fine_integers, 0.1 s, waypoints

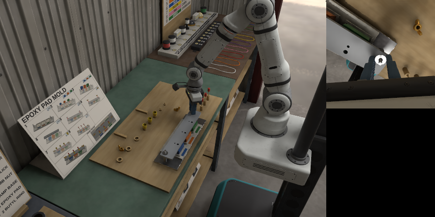R 414 44 80, 0 0 -100, 58 -81 0, 23. Base. Camera 96 1122 986, 31 -71 -63, -92 -40 0
41438,4378,8009,-29883,-9583,18,2304,0,0,0

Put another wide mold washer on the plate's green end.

41443,4382,7986,-29841,-9707,76,3204,-52,2,0
